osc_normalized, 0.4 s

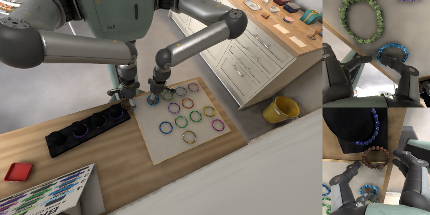R 354 -76 37, 0 -9 -100, -99 -14 2, 78, tips 0 -48 145, 23 47 146, 0 47 147, -23 103 129. L 347 82 17, -19 0 -98, 68 -73 -13, 16, tips 0 18 129, 23 -101 130, 0 -16 130, -23 -96 135. Base. Camera 780 -141 713, -42 28 -86, 40 91 9

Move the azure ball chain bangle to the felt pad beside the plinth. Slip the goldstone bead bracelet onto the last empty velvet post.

[-0.003, 0.000, -0.042, -0.003, 0.003, 0.001, 0.17, 0.000, 0.074, 0.000, 0.000, -0.064, 0.000, 0.000, -0.057, 0.000, 0.000, 0.000, 0.000, 0.016, 0.010, -0.042, 0.000, 0.000, 0.000, 0.94, 0.000, -0.032, 0.000, 0.000, 0.000, 0.000, 0.000, 0.046, 0.000, 0.000, -0.009, -0.008, 0.000, 0.000, 0.000]
